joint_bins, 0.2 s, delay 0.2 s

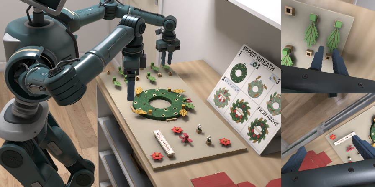R joints 127 57 -98 115 -62 102 -120, 363 -235 1150, 0 0 -100, 0 100 0, 110. L joints 92 56 -104 64 94 -81 -61, 529 465 912, -2 4 -100, 94 35 -1, 22. Torso joints 398. Base. Camera 373 -1370 1778, 2 87 -50, 100 0 3

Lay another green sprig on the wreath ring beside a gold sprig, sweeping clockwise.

128 128 128 128 128 128 128 255 126 128 129 118 128 126 116 51 128 128 128 128
